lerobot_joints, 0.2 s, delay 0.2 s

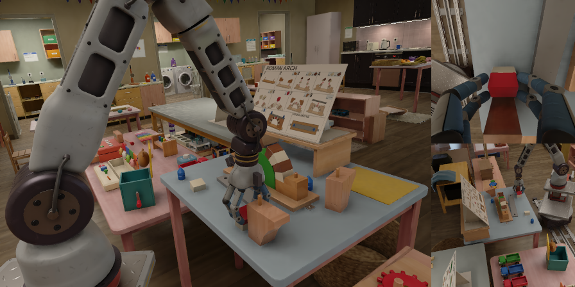R joints 58 26 127 7 28 -8, 543 -351 49, 4 4 -100, 55 -84 -1, 49, tips 18 -32 146, 18 32 147, -18 32 146, -18 -32 146. Torso joints 332. Base. Camera -126 -319 472, 95 5 -31, 2 -100 -9
{"j1.pos": 58.1, "j2.pos": 25.8, "j3.pos": 127.2, "j4.pos": 7.3, "j5.pos": 27.9, "j6.pos": -7.8, "grip.pos": 39, "thumb_x.pos": 18.2, "thumb_y.pos": -32.1, "thumb_z.pos": 146.4, "index_x.pos": 18.4, "index_y.pos": 32.4, "index_z.pos": 146.6, "middle_x.pos": -18.4, "middle_y.pos": 32.2, "middle_z.pos": 146.2, "ring_x.pos": -18.4, "ring_y.pos": -31.9, "ring_z.pos": 146.3, "t1.pos": 331.9, "forward.pos": 0.0, "left.pos": 0.0, "turn_left.pos": 0.0}

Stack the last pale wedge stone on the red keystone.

{"j1.pos": 54.0, "j2.pos": 22.8, "j3.pos": 126.1, "j4.pos": 4.3, "j5.pos": 32.1, "j6.pos": -0.2, "grip.pos": 64, "thumb_x.pos": 18.2, "thumb_y.pos": -49.4, "thumb_z.pos": 146.4, "index_x.pos": 18.4, "index_y.pos": 49.3, "index_z.pos": 146.7, "middle_x.pos": -18.4, "middle_y.pos": 50.3, "middle_z.pos": 146.3, "ring_x.pos": -18.4, "ring_y.pos": -50.0, "ring_z.pos": 146.4, "t1.pos": 332.0, "forward.pos": 0.1, "left.pos": 0.0, "turn_left.pos": 0.0}
